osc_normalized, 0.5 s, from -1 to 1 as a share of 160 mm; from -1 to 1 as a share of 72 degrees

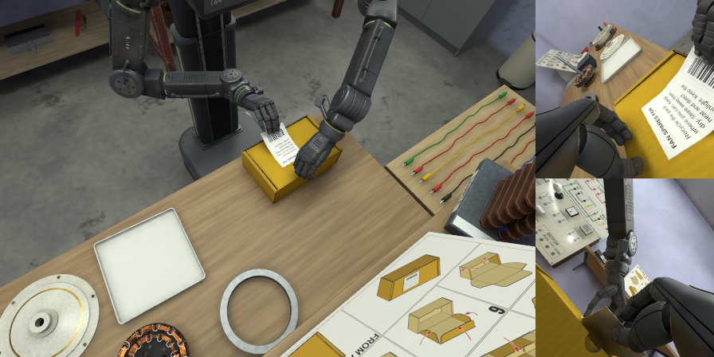R 417 -69 105, 87 -7 -49, 49 14 86, 0, tips 13 32 105, 18 44 106, 3 44 105, -11 43 103, -23 45 92. L 553 -64 90, 4 0 -100, -12 99 -1, 24, tips 15 -22 104, 17 -57 105, 3 -59 105, -10 -60 102, -23 -62 92. Base. Camera 812 -419 778, -36 32 -88, 57 82 6

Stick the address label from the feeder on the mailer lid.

[0.000, 0.000, 0.000, 0.000, 0.000, 0.000, 1.00, 0.010, 0.083, -0.034, -0.007, -0.034, -0.016, 0.000, -0.018, -0.006, 0.000, -0.023, 0.001, 0.000, -0.032, 0.000, 0.000, 0.000, 0.000, 0.000, 0.000, 0.000, 0.35, 0.000, 0.000, 0.000, 0.000, 0.000, 0.000, 0.000, 0.000, 0.000, 0.000, 0.000, 0.000, 0.000, 0.000, 0.000, 0.000, 0.000, 0.000]
